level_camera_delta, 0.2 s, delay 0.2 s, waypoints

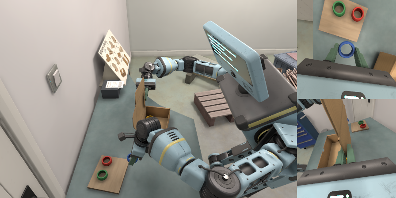R -41 715 898, -10 31 -95, -99 2 12, 6. L -86 763 545, -35 93 4, 12 1 99, 46. Base. Camera 864, -1 63 78, 100 2 0

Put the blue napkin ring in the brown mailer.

R500502501500500500498 L556485573501498499491 B500500500
